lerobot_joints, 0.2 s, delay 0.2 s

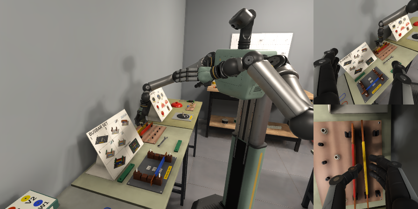R joints 32 62 -44 69 -60 -10 119, 529 -519 920, 23 11 -97, 77 -63 11, 15, tips 0 -17 145, 23 15 147, 0 15 147, -23 15 147. L joints 42 52 -14 144 -65 0 162, 434 46 1381, 37 -85 -37, -88 -21 -42, 126, tips 0 76 145, 23 -74 147, 0 -74 147, -23 -74 147. Torso joints 932. Base. Camera 906 837 1548, -34 -89 -31, -93 36 1
{"right_j1.pos": 32.2, "right_j2.pos": 62.2, "right_j3.pos": -44.2, "right_j4.pos": 68.8, "right_j5.pos": -60.3, "right_j6.pos": -10.1, "right_j7.pos": 119.0, "right_grip.pos": 12, "right_thumb_x.pos": 0.0, "right_thumb_y.pos": -17.3, "right_thumb_z.pos": 144.6, "right_index_x.pos": 23.0, "right_index_y.pos": 15.4, "right_index_z.pos": 146.6, "right_middle_x.pos": 0.0, "right_middle_y.pos": 15.2, "right_middle_z.pos": 146.9, "right_ring_x.pos": -23.0, "right_ring_y.pos": 15.3, "right_ring_z.pos": 146.8, "left_j1.pos": 42.2, "left_j2.pos": 51.9, "left_j3.pos": -13.8, "left_j4.pos": 144.3, "left_j5.pos": -64.8, "left_j6.pos": -0.1, "left_j7.pos": 162.5, "left_grip.pos": 100, "left_thumb_x.pos": 0.0, "left_thumb_y.pos": 75.7, "left_thumb_z.pos": 144.9, "left_index_x.pos": 23.0, "left_index_y.pos": -74.1, "left_index_z.pos": 146.5, "left_middle_x.pos": 0.0, "left_middle_y.pos": -74.1, "left_middle_z.pos": 146.5, "left_ring_x.pos": -23.0, "left_ring_y.pos": -74.1, "left_ring_z.pos": 146.5, "t1.pos": 932.2, "forward.pos": 0.0, "left.pos": 0.0, "turn_left.pos": 0.0}

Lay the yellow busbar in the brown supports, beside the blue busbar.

{"right_j1.pos": 31.4, "right_j2.pos": 58.8, "right_j3.pos": -45.4, "right_j4.pos": 63.5, "right_j5.pos": -56.8, "right_j6.pos": -9.9, "right_j7.pos": 115.3, "right_grip.pos": 12, "right_thumb_x.pos": 0.0, "right_thumb_y.pos": -17.4, "right_thumb_z.pos": 144.6, "right_index_x.pos": 23.0, "right_index_y.pos": 15.2, "right_index_z.pos": 146.5, "right_middle_x.pos": 0.0, "right_middle_y.pos": 14.5, "right_middle_z.pos": 146.8, "right_ring_x.pos": -23.0, "right_ring_y.pos": 14.8, "right_ring_z.pos": 146.8, "left_j1.pos": 42.2, "left_j2.pos": 52.0, "left_j3.pos": -13.7, "left_j4.pos": 144.3, "left_j5.pos": -64.8, "left_j6.pos": -0.1, "left_j7.pos": 162.5, "left_grip.pos": 100, "left_thumb_x.pos": 0.0, "left_thumb_y.pos": 75.8, "left_thumb_z.pos": 144.9, "left_index_x.pos": 23.0, "left_index_y.pos": -74.1, "left_index_z.pos": 146.5, "left_middle_x.pos": 0.0, "left_middle_y.pos": -74.1, "left_middle_z.pos": 146.5, "left_ring_x.pos": -23.0, "left_ring_y.pos": -74.1, "left_ring_z.pos": 146.5, "t1.pos": 932.3, "forward.pos": 0.0, "left.pos": 0.0, "turn_left.pos": 0.0}
